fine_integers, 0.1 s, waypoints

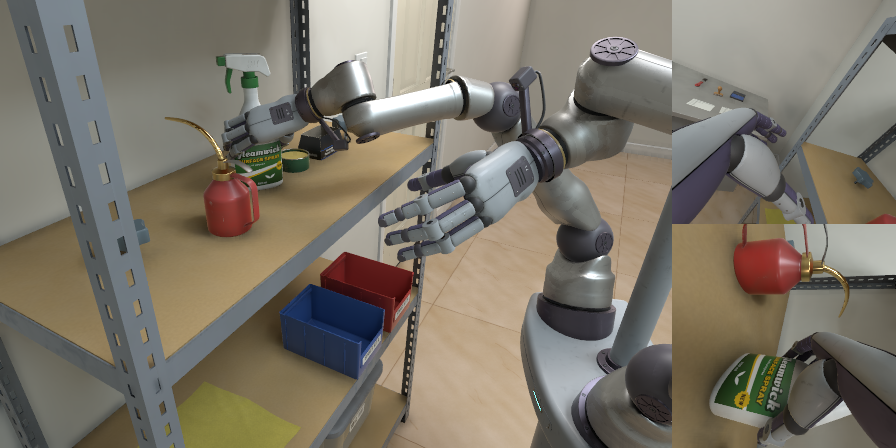R 729 -117 1182, 54 -58 -61, 76 65 5, 96, tips 16 -4 137, 28 109 138, 6 108 138, -16 102 134. L 415 248 1253, 87 -17 -47, -18 -98 2, 106, tips 16 12 135, 28 -114 137, 6 -115 138, -18 -115 134. Camera 416 772 1504, 14 -87 -47, -99 -16 0
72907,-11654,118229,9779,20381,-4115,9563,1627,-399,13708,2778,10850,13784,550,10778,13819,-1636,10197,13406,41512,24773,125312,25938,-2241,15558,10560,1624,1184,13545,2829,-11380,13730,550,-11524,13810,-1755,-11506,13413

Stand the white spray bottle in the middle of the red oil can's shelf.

72926,-11649,117897,9793,20405,-4118,8115,1381,3201,13712,2678,8253,13974,550,9478,13774,-1633,9959,13420,41459,24781,125327,25938,-2241,15559,10560,1632,1179,13546,2868,-11480,13641,550,-11551,13768,-1745,-11456,13394
